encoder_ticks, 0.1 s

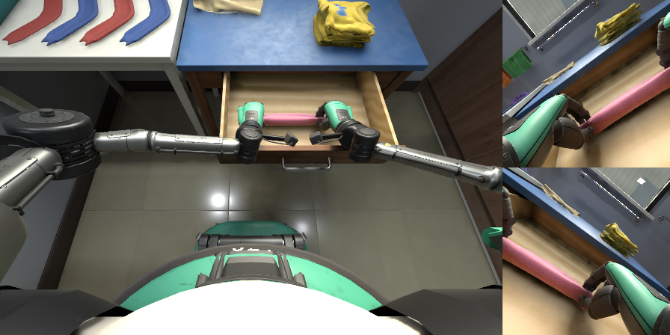R joints 50 67 -79 115 -15 -44 99, 524 -228 667, 36 7 -93, 93 -1 36, 6, tips 16 40 123, 19 61 126, 5 60 126, -13 54 122, -27 54 109. L joints 70 24 -101 101 -7 -74 104, 521 -23 666, 36 -7 -93, -93 1 -36, 7, tips 16 -42 123, 22 -63 126, 4 -63 126, -13 -57 122, -28 -57 109. Torso joints 163. Base. Head 0 56. Camera 163 0 1176, 35 0 -94, 0 -100 0
2619,2807,1154,3351,1875,1542,3169,6,16,40,123,19,61,126,5,60,126,-13,54,122,-27,54,109,2843,2324,901,3201,1967,1202,3227,7,16,-42,123,22,-63,126,4,-63,126,-13,-57,122,-28,-57,109,163,0,0,2048,2047,2685

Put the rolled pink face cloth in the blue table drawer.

2623,2807,1153,3351,1889,1543,3161,0,19,70,107,20,38,117,5,49,120,-13,52,121,-27,54,109,2845,2325,903,3202,1977,1204,3223,0,20,-73,106,20,-43,118,4,-50,121,-13,-56,122,-28,-58,109,163,0,0,2048,2047,2683
